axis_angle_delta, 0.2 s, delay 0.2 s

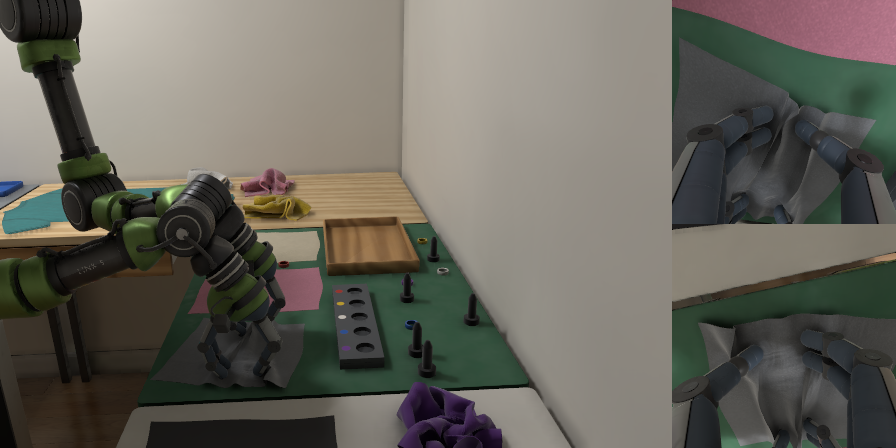R 465 -196 17, -6 0 -100, -99 11 6, 36, tips 0 -29 144, 12 24 146, -12 25 145. L 474 -63 17, -2 0 -100, 100 9 -2, 22, tips 0 20 145, 12 -19 147, -12 -19 146. Base. Camera 586 -958 509, 4 94 -33, 100 -5 -2

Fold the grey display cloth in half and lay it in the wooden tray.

right position: -0.2 0.0 -0.3; rotation: 0.11 0.99 0.00 0.6; gripper: 5.2; thumb: 0.0 -0.7 0.1; index: 0.0 0.9 0.1; middle: 0.0 0.8 0.1
left position: -0.1 0.0 0.0; rotation: 0.02 0.99 0.15 0.1; gripper: 2.1; thumb: 0.0 -0.1 0.0; index: 0.0 0.0 0.0; middle: 0.0 0.0 0.0
base: 0.0 0.0 0.0
